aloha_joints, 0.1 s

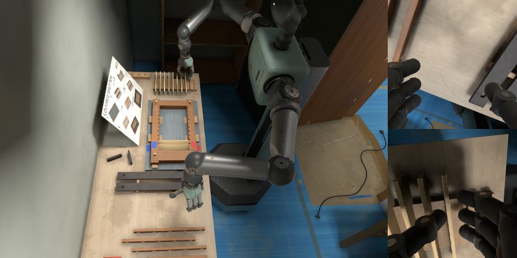R joints 94 63 -117 111 -72 -2 -42, 419 -356 60, -10 0 -99, -99 3 10, 13, tips 0 -16 145, 23 14 147, 0 14 146, -23 14 147. L joints 106 76 -115 97 -80 3 -138, 454 504 135, 0 -1 -100, 36 -93 0, 72, tips 0 46 145, 23 -44 147, 0 -44 146, -23 -44 147. Torso joints 769. Base. Camera 565 969 1289, -11 -58 -81, -99 7 9
[1.846, 1.331, -2.007, 1.694, -1.394, 0.050, -2.416, 0.57, 0.000, 0.046, 0.145, 0.023, -0.044, 0.147, 0.000, -0.044, 0.146, -0.023, -0.044, 0.147, 1.648, 1.092, -2.036, 1.931, -1.257, -0.034, -0.726, 0.10, 0.000, -0.016, 0.145, 0.023, 0.014, 0.147, 0.000, 0.014, 0.146, -0.023, 0.014, 0.147, 0.769, 0.000, 0.000, 0.000]

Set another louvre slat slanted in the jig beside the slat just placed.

[1.846, 1.331, -2.007, 1.694, -1.395, 0.050, -2.416, 0.57, 0.000, 0.047, 0.145, 0.023, -0.045, 0.147, 0.000, -0.044, 0.147, -0.023, -0.045, 0.147, 1.645, 1.088, -2.037, 1.929, -1.254, -0.037, -0.730, 0.09, 0.000, -0.016, 0.145, 0.023, 0.014, 0.146, 0.000, 0.014, 0.146, -0.023, 0.014, 0.147, 0.769, 0.000, 0.000, 0.000]
